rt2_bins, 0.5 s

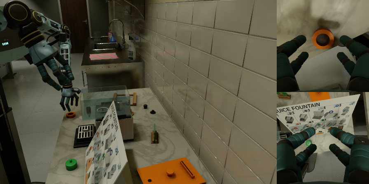R 475 -269 1208, 46 8 -89, 17 -98 0, 25, tips 19 -21 131, 19 20 131, -19 21 131, -19 -21 131. L 196 294 833, 0 0 -100, -22 -98 0, 59, tips 19 38 131, 19 -38 131, -19 -37 131, -19 37 131. Base. Camera 787 -862 1423, -12 92 -38, 99 12 -1

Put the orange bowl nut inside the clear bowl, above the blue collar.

0 128 128 128 128 128 128 197 128 128 128 128 128 128 128 128 128 128 128 128 127 129 127 128 128 128 119 128 128 128 128 128 128 128 128 128 128 128 128 128 128 128
